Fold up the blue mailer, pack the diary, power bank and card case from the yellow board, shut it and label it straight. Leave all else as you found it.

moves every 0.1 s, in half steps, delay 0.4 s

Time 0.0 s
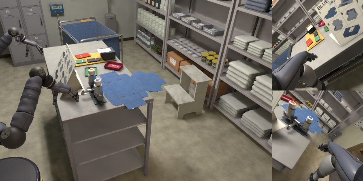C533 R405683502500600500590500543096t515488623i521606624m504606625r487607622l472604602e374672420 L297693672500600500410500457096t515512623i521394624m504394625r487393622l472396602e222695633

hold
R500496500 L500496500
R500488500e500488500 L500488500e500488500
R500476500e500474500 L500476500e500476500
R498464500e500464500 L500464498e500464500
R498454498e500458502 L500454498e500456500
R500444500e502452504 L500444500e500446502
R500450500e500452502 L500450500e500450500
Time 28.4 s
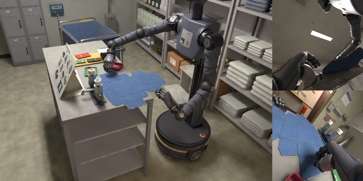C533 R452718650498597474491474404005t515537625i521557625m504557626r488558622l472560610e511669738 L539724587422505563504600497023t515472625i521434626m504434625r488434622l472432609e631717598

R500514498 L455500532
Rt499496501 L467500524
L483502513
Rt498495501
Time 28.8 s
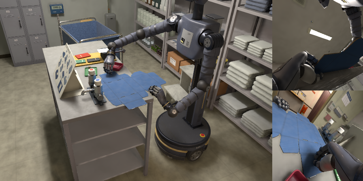C533 R452720651497596474491473404003t515539624i521557625m504557626r488558622l472560610e512670738 L528724597422505563504600497023t515472625i521434626m504434625r488434622l472432609e624717602

hold
Rt498495502
Rt498495502 L498500498
Rt498494502
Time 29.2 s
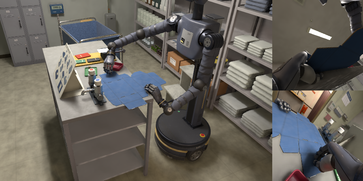C533 R452720650497596474491474404003t516539623i521557625m504557626r488558622l472560610e512670737 L524724600422505562504600497023t515472625i521434626m504434625r488434622l472432609e621717604

hold
L496502496
Rt498494501
Rt498493501
hold
Rt498493502
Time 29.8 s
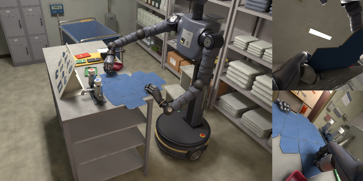C533 R452719650497596474491474404004t515538624i521557625m504557626r488558622l472560610e511670737 L524724600422505562504600497023t515472625i521434626m504434625r488434622l472432609e621717603

Lt500494500i500506500m500505500r500505500l500505500
hold
Lt500494500i500506500m500505500r500505500l500505500
Lt500494500i500507500m500505500r500505500l500505500
Lt500495500i500506500m500505500r500505500l500505500
Rt498493502 Lt500495500i500507500m500505500r500505500l500505500
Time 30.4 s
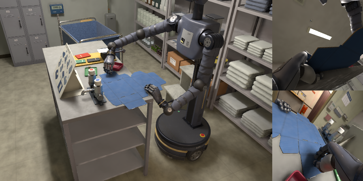C533 R452719650497596474491473404005t515537624i521557625m504557626r488558622l472560610e511670737 L524724599422505562504600497018t515470625i521437626m504437625r488436622l472434609e621717603

Lt500494500i500506500m500505500r500506500l501505500
Rt498492501 Lt500494500m500505500r500505500l500505500
L496496500502500496500t500492497i500506498m500502499r500507500l500508500
L496490500506500490500t502478490i499513494m500504497r500503498
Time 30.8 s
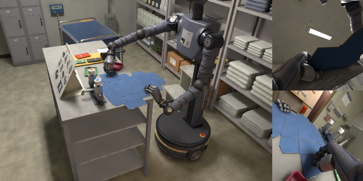C533 R452719650497596474491473404005t515537624i521557625m504557626r488558622l472560610e511670737 L524724599422505562504600497004t515463625i521445626m504443625r488443622l472440609e621717603

L494480498511500481500t504465481i498518491m500507495r501505498
L494472496517500473500t505460478i498518491m501507496r501505497l501502499e546502496
L492468494521500467500t505459478i497519491m501508497r501504498l501502499e555500483
L490468492520500465500t505461479i497521490l501502499e555496471
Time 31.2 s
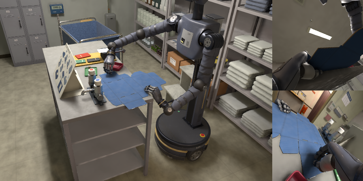C533 R452719650497596474491473404005t515537624i521557625m504557626r488558622l472560610e511670737 L524723599422506562506600498000t515462626i521449626m504447625r487448623l472448610e622717604

Rt498492502 L488468493520498465500m500508496e548494466
L486468493520498465500e538494466
L484470491520500465500
L479472489520500465500
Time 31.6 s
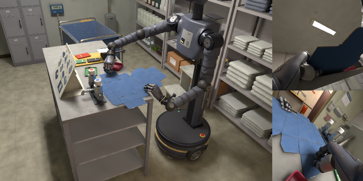C533 R452719650497596474491473404005t515537624i521557625m504557626r488558622l472560610e511670737 L523718599425515564526596509000t516460625i522448626m505448624r488449621l472450609e632717601

L479474487520498465500e516488457
L477476487520498465500e511484443
L473476485520498465500e506474422
Rt497492503 L473478485520500465500e499462400
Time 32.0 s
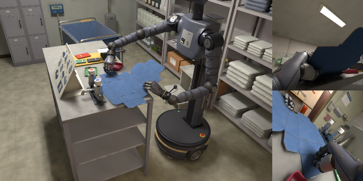C533 R453719650497596473491473404005t515537624i521557625m504557626r488558622l472560610e511670737 L520711598430525567550584521000t516461625i522449626m504449624r488449621l472450609e639716592

L471480485520500465500e491448386
L469484485520500465500e480432375
Rt497491501 L467486485520500465500
L467488485520500465500
